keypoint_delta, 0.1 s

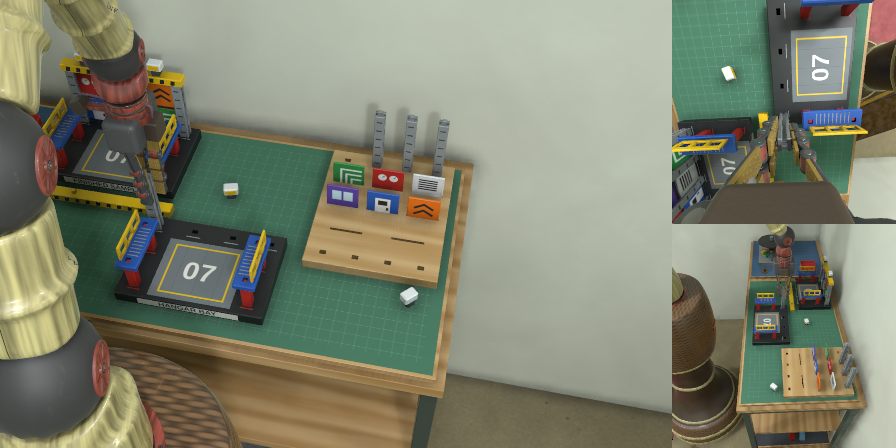R -303 964 890, 0 100 -1, -21 0 -98, 17. Base. Camera 1094, 0 76 65, 100 -1 0

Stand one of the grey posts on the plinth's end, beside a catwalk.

R500501500502501511497501488 B500500500
